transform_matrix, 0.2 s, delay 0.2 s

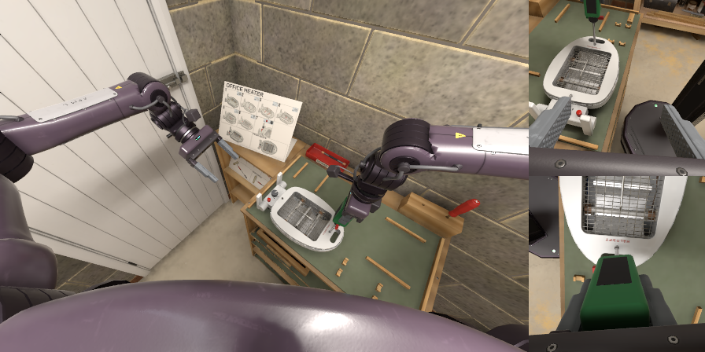R 376 -214 234, 0 0 -100, 91 -42 0, 42. L 461 156 310, -35 -74 -57, -91 42 0, 91. Base. Head 5 54. Camera 127 8 740, 58 5 -81, 9 -100 0
right matrix: 0.418 0.908 0.002 0.376 0.908 -0.418 0.004 -0.214 0.005 0.000 -1.000 0.234; gripper: 0.042
left matrix: -0.246 -0.906 -0.345 0.461 -0.518 0.424 -0.743 0.156 0.819 -0.004 -0.574 0.310; gripper: 0.091
base: 0.000 0.000 0.000
head: 0.086 0.942

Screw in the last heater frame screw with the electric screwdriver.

right matrix: 0.420 0.908 0.006 0.376 0.908 -0.420 0.009 -0.214 0.011 0.001 -1.000 0.226; gripper: 0.032
left matrix: -0.245 -0.906 -0.345 0.462 -0.518 0.424 -0.743 0.156 0.819 -0.003 -0.573 0.310
